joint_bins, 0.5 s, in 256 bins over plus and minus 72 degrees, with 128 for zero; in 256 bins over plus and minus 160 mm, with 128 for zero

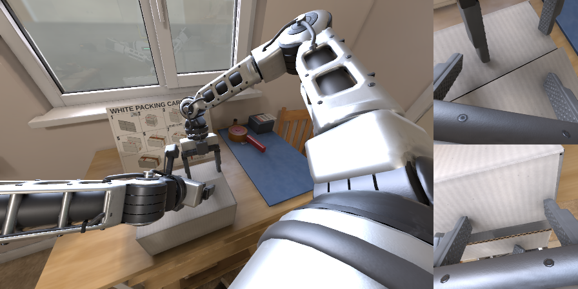R joints -56 137 35 102 -48 69 53, 370 -240 139, -35 14 -93, -37 -93 0, 90. L joints 100 -2 -113 110 41 -44 81, 347 -186 150, 35 -62 -70, -86 -50 1, 101. Torso joints 380. Base. Head -42 38. Camera 104 -57 505, 59 -53 -62, -67 -74 0

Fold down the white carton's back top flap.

128 128 128 128 128 128 128 209 124 128 127 127 124 128 129 233 128 128 128 128 128 128
